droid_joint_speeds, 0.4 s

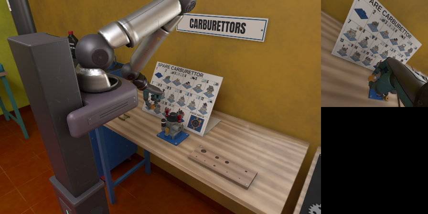R joints 19 66 38 136 36 -67 -31, 383 73 133, 0 0 -100, 97 -23 0, 8, tips 15 30 124, 15 61 125, 7 45 63, -10 43 56, -22 42 51. Torso joints 913. Base. Camera -316 -592 657, 66 58 -48, 65 -76 -2

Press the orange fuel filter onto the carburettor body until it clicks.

[0.52, -0.37, -0.16, -0.07, -0.76, 0.90, -0.42, 1.00, 0.000, 0.000, 0.000, 0.000, 0.000, 0.000, 0.000, 0.000, 0.000, 0.000, 0.000, 0.000, 0.000, 0.000, 0.000, 0.001, 0.000, 0.000, 0.000]
